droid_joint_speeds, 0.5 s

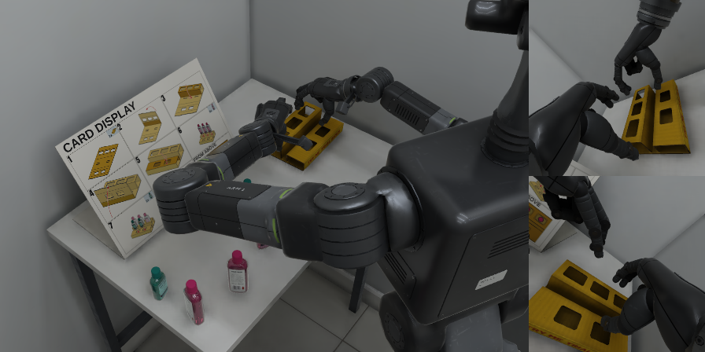R joints 41 10 -33 67 34 -44 -7, 641 -48 100, 26 16 -95, 82 49 31, 60, tips 15 9 124, 24 84 125, 6 84 125, -9 40 66, -21 39 59. L joints 63 35 -89 84 9 -16 65, 595 59 119, 39 -29 -87, -70 52 -48, 84, tips 18 4 126, 24 -99 126, 6 -93 126, -10 -39 64, -21 -38 58. Torso joints 380. Base. Camera -409 528 1074, 65 -27 -71, -39 -92 0

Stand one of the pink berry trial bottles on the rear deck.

[-0.05, 0.02, 0.00, 0.15, -0.06, -0.05, 0.08, 0.38, 0.000, 0.000, 0.000, 0.000, 0.000, 0.000, 0.000, 0.000, 0.000, 0.000, 0.000, 0.000, 0.000, 0.000, 0.000, 0.06, 0.07, -0.04, 0.12, 0.06, -0.07, 0.00, 0.06, -0.002, -0.009, 0.000, 0.000, 0.016, 0.001, 0.000, 0.002, -0.002, 0.000, 0.000, 0.000, 0.000, 0.000, 0.000, 0.000, 0.000, 0.000, 0.000]
